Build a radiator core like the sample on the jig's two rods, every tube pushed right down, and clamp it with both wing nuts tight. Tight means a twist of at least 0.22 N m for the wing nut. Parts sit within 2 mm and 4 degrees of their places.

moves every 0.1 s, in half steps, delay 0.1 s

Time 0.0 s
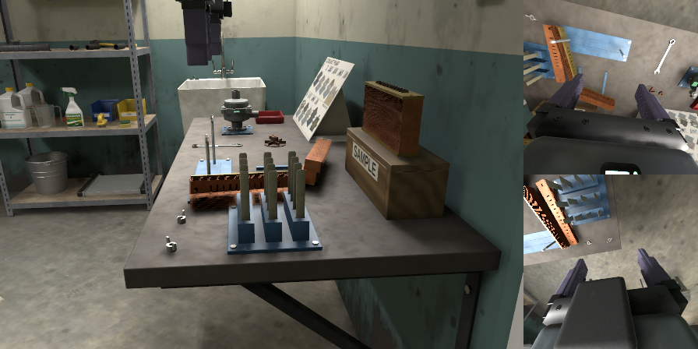C519 R477510415500600500507500400094e404469363 L470513531500600500493500600094e393470485

hold
B500501497
B501505490
B502510479
B503516468
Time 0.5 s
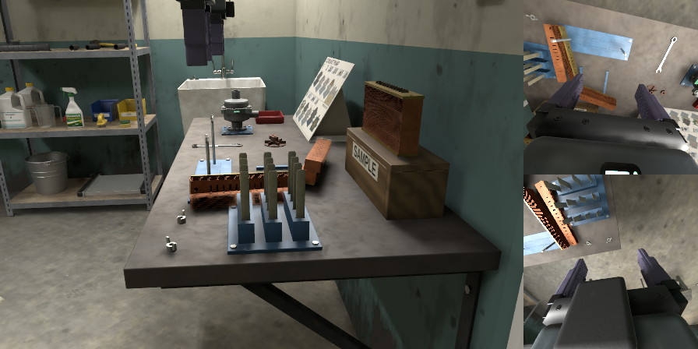C519 R478510414500600500505500400094e404469363 L473513530500600500495500600094e394470486

B504520459
B505524451
B506528443
B507531436
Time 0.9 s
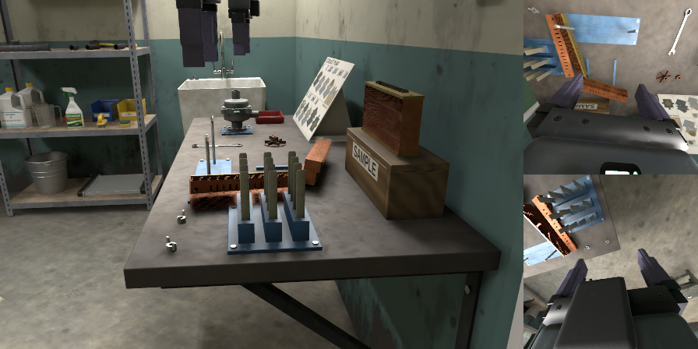C519 R479510407500600500491500400094e399469367 L490513523500600500509500600094e405470490

B508533431
B508535428
B509536425
B509537423
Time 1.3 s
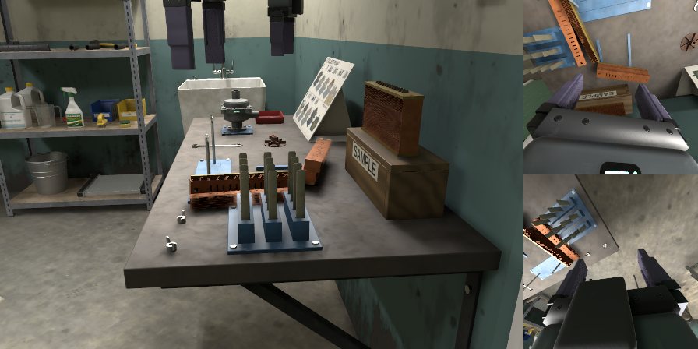C519 R480510397500600500470500405094e393469375 L516513508500600500530500595094e424470494

B509537423
B509536425
B508534428
B507532433
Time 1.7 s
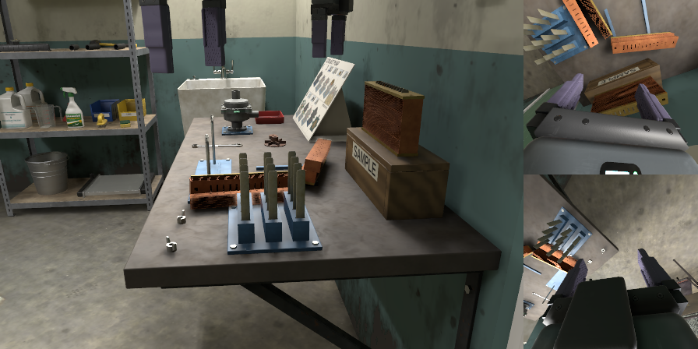C519 R478510386500600500448500415094e389469385 L539513485500600500552500586094e447470493

B507530438
B506526445
B505522453
B504518462
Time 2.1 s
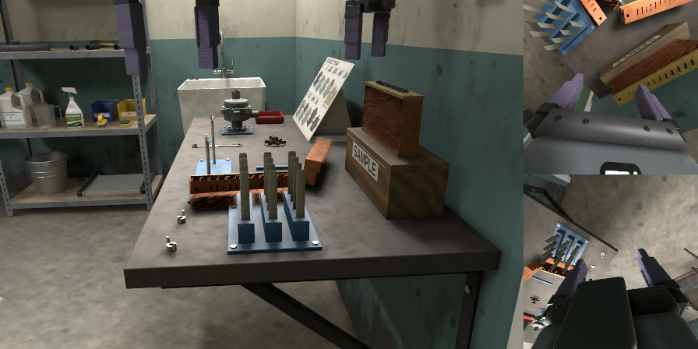C519 R475510378500600500433500426094e387469394 L553513464500600500567500574094e465470488

B503514471
B502509482
B500504492
hold
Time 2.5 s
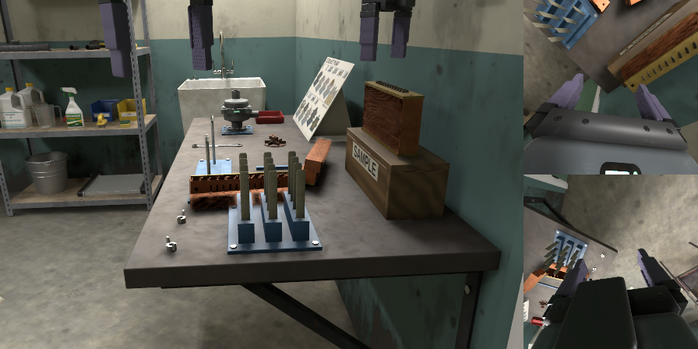C519 R473510375500600500428500431094e387469398 L558513454500600500572500569094e473470484

hold
hold
hold
L501500498500502500500
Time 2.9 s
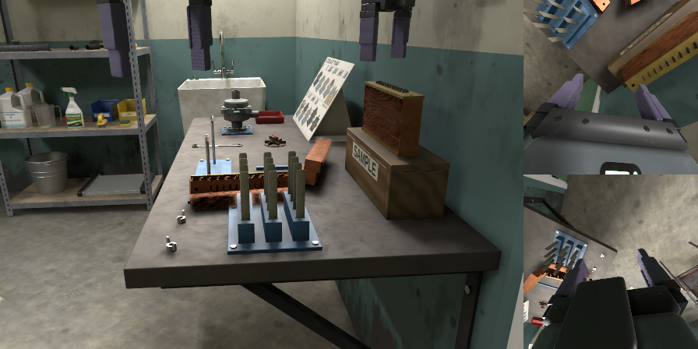C519 R473510375500600500428500431094e386469398 L558513454500600500572500569094e473470484

L505496496501506498500
L510488488503512495500
L516482482504518490500
L521478475506526487500
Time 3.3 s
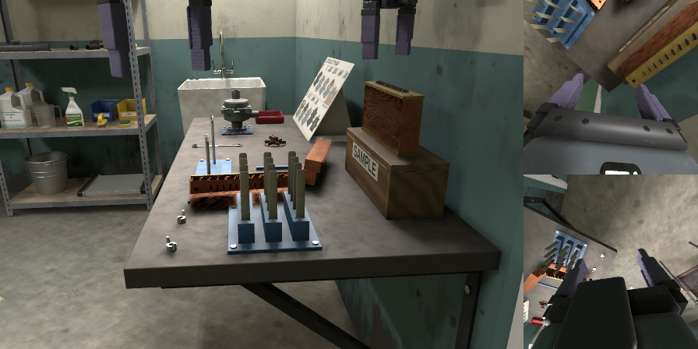C519 R473510375500600500428500431094e386469398 L559511452503600502577497564094e474470485

L523474467507532485500
L526468459511538483500
L526464455512546481500
L525462449515552481500
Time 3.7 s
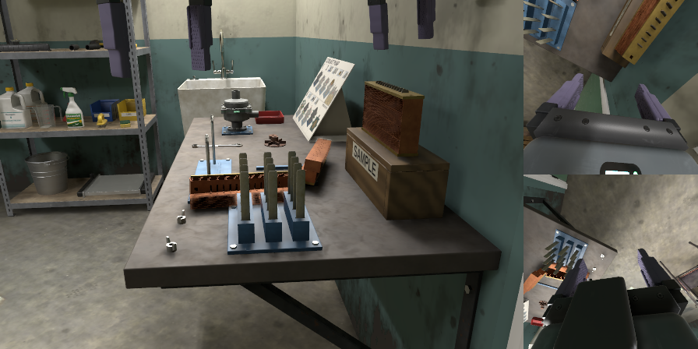C519 R473510375500600500428500431094e386469398 L565505444516599506590483540094e478468486

L524462444518556478500
L519462441522560476500
L512464436524566477500
L507468436527566477500
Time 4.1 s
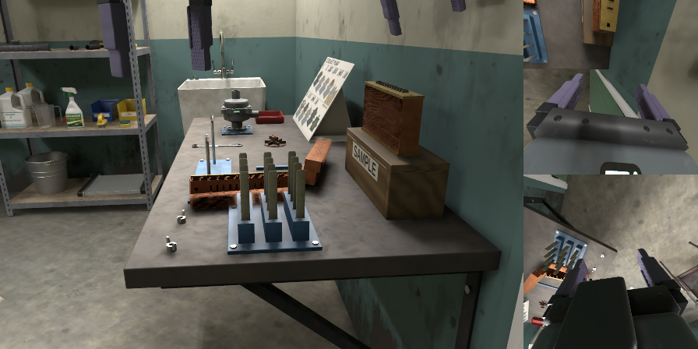C519 R473510375500600500428500431094e386469398 L569496432536593509593464493094e485465488

L502474437529562476500
L498478440528558478500
L495482445527552477500
L493492455525546476500e537470524
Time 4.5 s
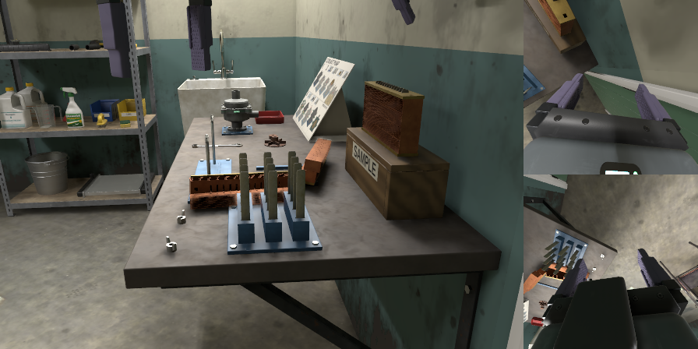C519 R473510375500600500428500431094e386469398 L570490417556582507571457444094e495459491

L489504465526546478500e533470526
L479516473530550479500
L470526481532554483500
L448544486538564489500
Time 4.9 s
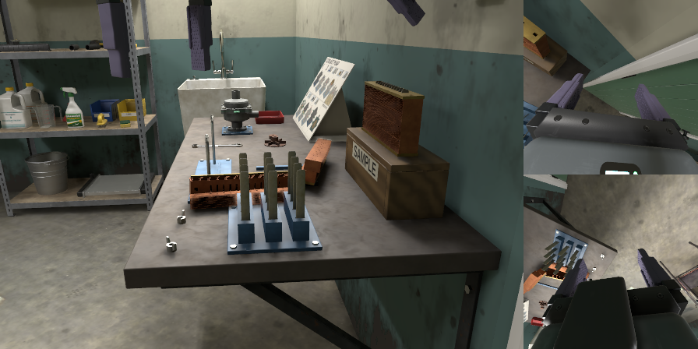C519 R473510375500600500428500431094e386469398 L566492410571570501537464414094e504451497

L421562495542574493500
L401576511544578497500
L388588531546576503500e514472549
L380594552544574509500
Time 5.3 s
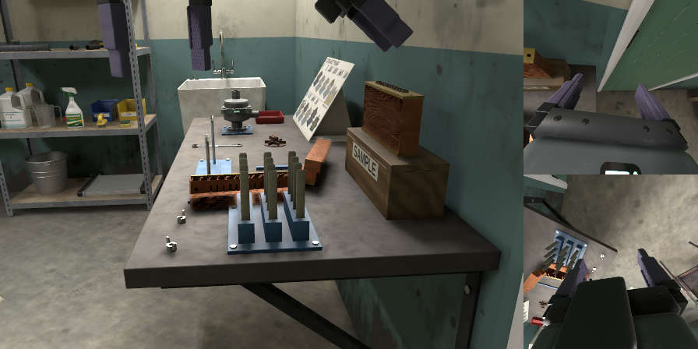C519 R473510375500600500428500431094e386469398 L547507411570570483481495402094e510443505

L373596573544572513500
L375590593541566517500
L374582609538560519500e508468543
L375570619537556521500e509464539
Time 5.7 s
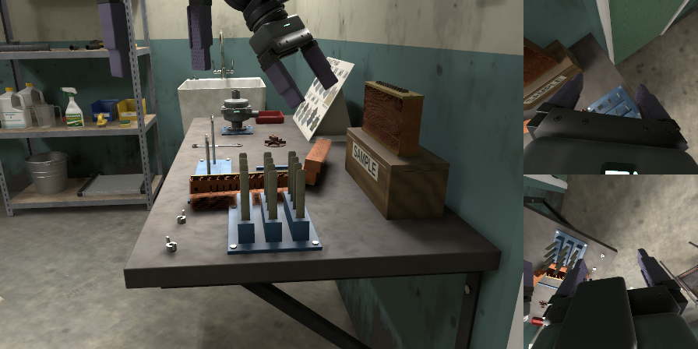C519 R473510375500600500428500431094e386469398 L519527429550583476433519428094e511437516

L382556626535550522500e504468538
L386546627532544525500e501472536
L394534622526540526500e500472533
L404520614524534525500e500474531
